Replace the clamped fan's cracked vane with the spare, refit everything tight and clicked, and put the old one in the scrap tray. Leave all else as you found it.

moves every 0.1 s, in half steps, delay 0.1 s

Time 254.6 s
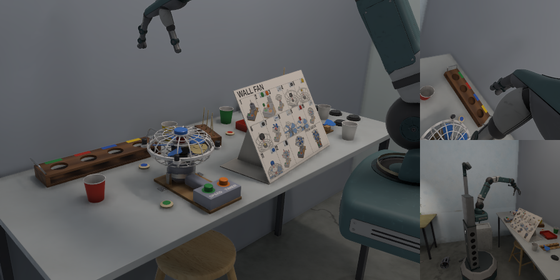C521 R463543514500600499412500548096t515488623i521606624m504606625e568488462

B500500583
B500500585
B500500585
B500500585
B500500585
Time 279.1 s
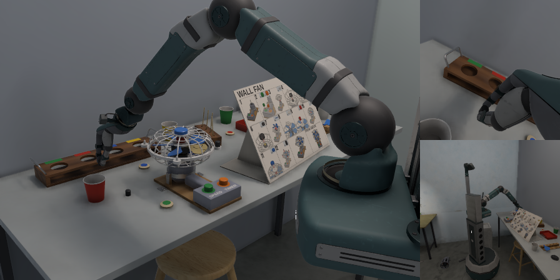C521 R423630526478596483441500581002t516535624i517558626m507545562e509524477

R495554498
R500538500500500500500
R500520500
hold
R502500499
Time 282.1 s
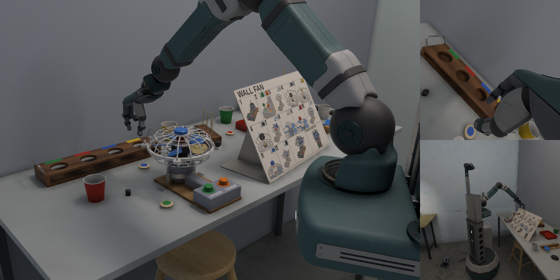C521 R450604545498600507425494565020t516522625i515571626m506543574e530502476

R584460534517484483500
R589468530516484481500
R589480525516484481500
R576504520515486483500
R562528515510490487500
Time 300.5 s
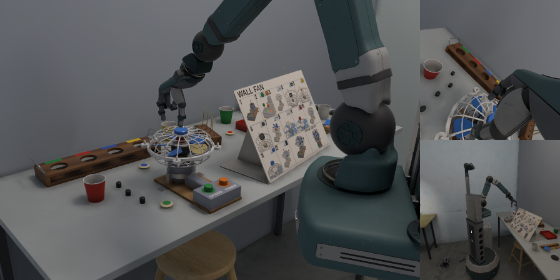C521 R478589522499600499431500572035t515512624i515581626m506543574e551484455

R524512566503508497500
R513530540
R507530519502502499500
hold
R503504501
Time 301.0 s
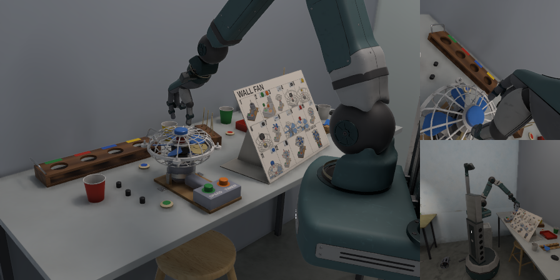C521 R481594531500600500434500575035t515512624i515581626m506543574e549486461

hold
hold
R501514502t500505500i500495500
R501530502
R498536501t500505500i500495500
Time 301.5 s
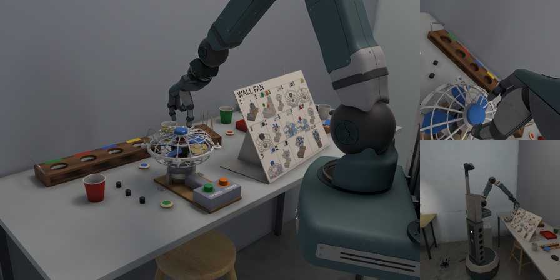C521 R481598532500600500434500575031t515515624i515578626m506543574e547487462

R498532501t500504500i500494500
R500518500t500504500i500494500
Rt500504500i500494500
Rt500504500i500493500
Rt500499500i500493500
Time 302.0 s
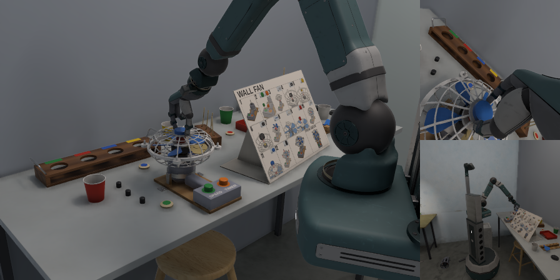C521 R481602532500600500434500575023t515519625i515572626m506543574e546489464

Ri500492500
Rt500506499i501492498
Rt501519496i502485495m500500497
Rt502529493i503477492
R502496499t503530492i504475491m500500497
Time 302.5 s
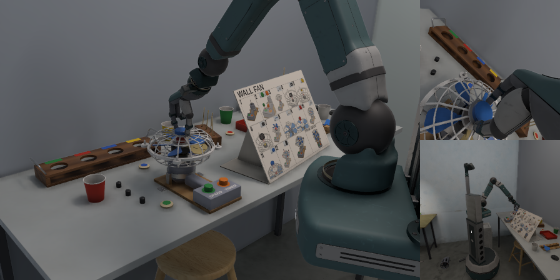C521 R481602532500600500434500575021t515520624i515568625m506543572e546489464

R500476500m500500497
R500452500t503524494i504477493m500500497
R498430494t502516497i502484496m500500497
R492420486500496500500t501514497i501486496m500500497
R482426464500492500500t502517496i502484495m500500497
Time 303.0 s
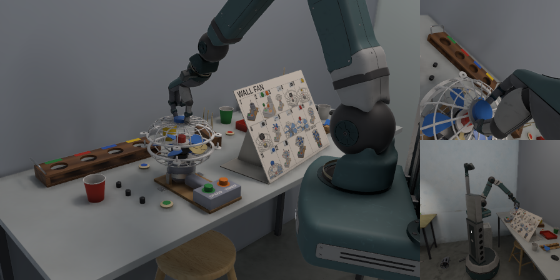C521 R481588530500600500433500574020t515521624i515569626m506544568e551485458

R469440443500488500500t502519495i503481494m500500497
R459466424500482500500t502522494i503478493m500500497
R453494413499478498500t502524493i503476492
R453514411499478498500t503527493i504473491m500501498
R452524409498478501500
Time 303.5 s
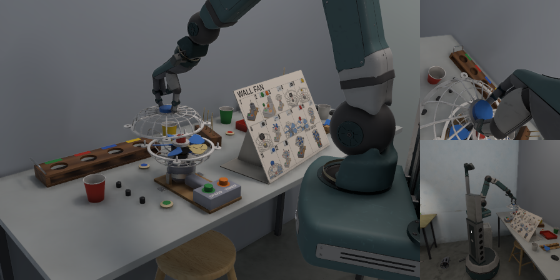C521 R471581511501600500421500562020t515521624i515569625m506544564e554482449

R452530409498478501500
R452536409498478501500m500501499
R453544413498480501500
R457548416498480501500
R458556420501480502500
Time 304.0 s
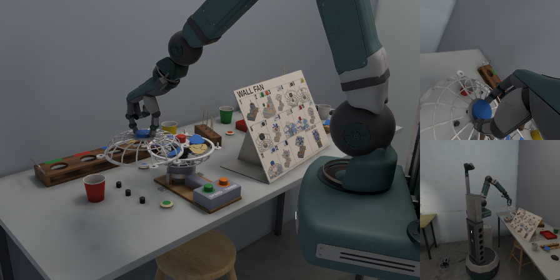C521 R459592488501600500411500545021t515521624i518569626m506545562e547484447

R462564425501482502500
R465574432498484501500
R469582441498486501500
R476588454500490500500
R484590465500492500500
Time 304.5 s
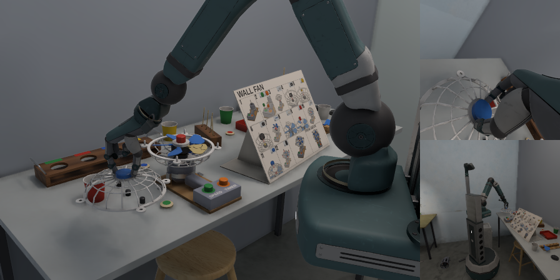C521 R450612472500600500405500532021t515521624i518569626m506545562e531491449

R491584478
R496574489t504526492i501473490
R498554494
R499538498500500500500
R501520497
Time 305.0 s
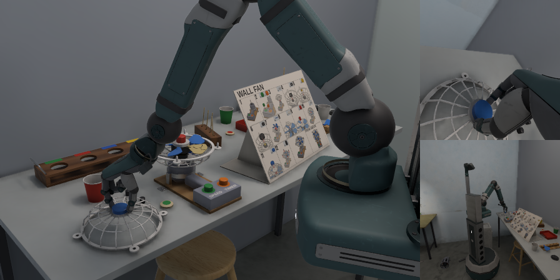C521 R449630469500600500405500530021t517521624i514569626m506545562e518500452

hold
R502502499500500500500
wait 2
Rt501520495i504480494
Rt500507499i501493499
Rt500499500i500501500
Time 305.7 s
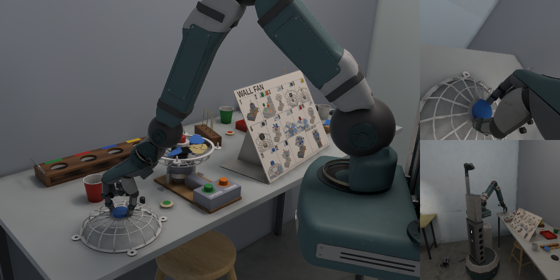C521 R449630469499600500405499530021t518521624i515569626m506545562e518500452

Rt500497500i500503500
Rt500495500i500505500
Rt499491500i500511500m500499505
Rt498494500i500511500m500498507
Rt498498500i501510499m500499508
